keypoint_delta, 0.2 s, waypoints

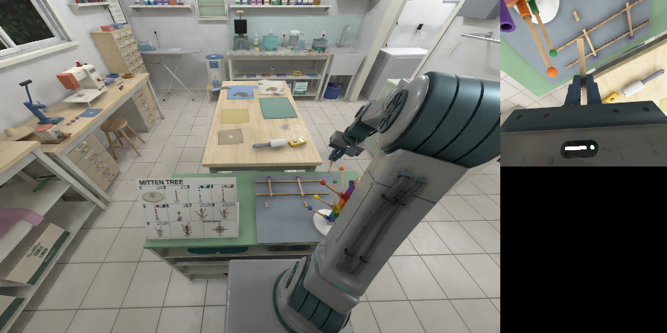R 349 478 513, -9 97 23, -92 -17 34, 9. Base. Camera 1605, 0 72 69, 100 0 0

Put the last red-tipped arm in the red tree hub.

R555470460482486544500483540 B500500500
